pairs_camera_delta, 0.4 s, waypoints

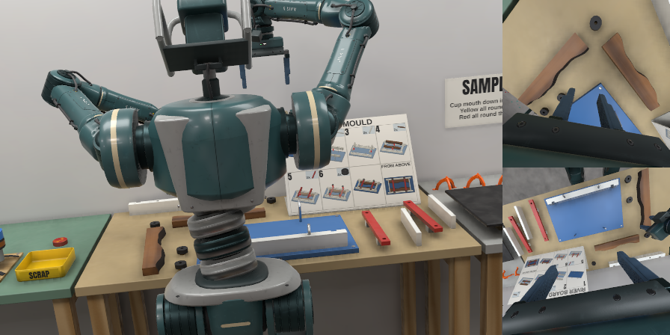R 41 -241 1647, 9 96 26, -99 10 -2, 110. L -220 61 1723, 10 96 26, 76 -24 61, 42. Base. Camera 1550, -9 -96 -26

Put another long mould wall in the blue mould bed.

R: position x=+1 y=+0 z=+0 | L: position x=-10 y=+5 z=+126 rotation rx=+6.7 ry=-22.2 rz=-12.7 | base forward=+0 left=+0 turn_left=+0.0
